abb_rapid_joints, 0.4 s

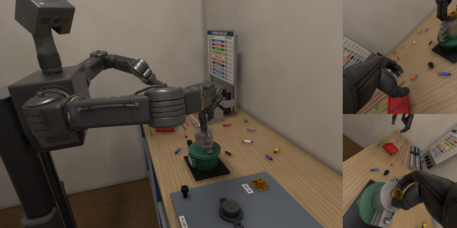R joints 93 24 -103 79 115 -48 -35, 565 -5 190, 0 -2 -100, 19 98 -2, 28, tips 12 19 105, 20 60 105, 5 59 105, -9 35 47, -18 35 42. L joints 122 76 -124 134 61 -64 65, 451 271 240, 0 0 -100, -100 0 0, 38, tips 12 -14 104, 20 -65 106, 6 -65 106, -9 -34 55, -18 -33 50. Torso joints 832. Base. Camera 284 -818 604, 17 91 -37, 97 -22 -9
T_ROB_R: MoveAbsJ [93.1,24.4,-102.6,78.5,114.8,-48.3,-34.9], vmax, fine, tool0;
T_ROB_R: g_MoveTo 27.6;
T_ROB_R: Set_thumb [11.8,19.4,104.6];
T_ROB_R: Set_index [19.6,60.2,104.8];
T_ROB_R: Set_middle [5.4,59.0,105.0];
T_ROB_R: Set_ring [-8.5,34.8,47.0];
T_ROB_R: Set_little [-18.4,34.9,42.5];
T_ROB_L: MoveAbsJ [122.3,76.3,-123.7,133.5,60.5,-64.2,64.8], vmax, fine, tool0;
T_ROB_L: g_MoveTo 38.0;
T_ROB_L: Set_thumb [12.2,-14.0,104.3];
T_ROB_L: Set_index [20.2,-64.6,105.7];
T_ROB_L: Set_middle [5.6,-64.6,105.5];
T_ROB_L: Set_ring [-8.6,-33.8,55.4];
T_ROB_L: Set_little [-17.7,-33.2,49.9];
Set_torso [831.8];
Set_base [0.0,0.0,0.0];

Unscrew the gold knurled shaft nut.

T_ROB_R: MoveAbsJ [105.8,22.3,-118.3,97.3,68.0,-42.7,61.2], vmax, fine, tool0;
T_ROB_R: g_MoveTo 36.1;
T_ROB_R: Set_thumb [12.6,14.3,104.1];
T_ROB_R: Set_index [19.4,63.7,104.8];
T_ROB_R: Set_middle [5.4,63.2,105.0];
T_ROB_R: Set_ring [-8.5,33.8,53.2];
T_ROB_R: Set_little [-18.0,33.3,47.0];
T_ROB_L: MoveAbsJ [122.5,76.0,-123.8,133.4,60.8,-64.3,64.8], vmax, fine, tool0;
T_ROB_L: g_MoveTo 38.5;
T_ROB_L: Set_thumb [12.3,-13.9,104.3];
T_ROB_L: Set_index [20.1,-65.3,105.6];
T_ROB_L: Set_ring [-8.6,-33.8,54.7];
T_ROB_L: Set_little [-18.3,-33.3,49.3];
Set_torso [830.6];
Set_base [-0.1,-0.2,0.0];
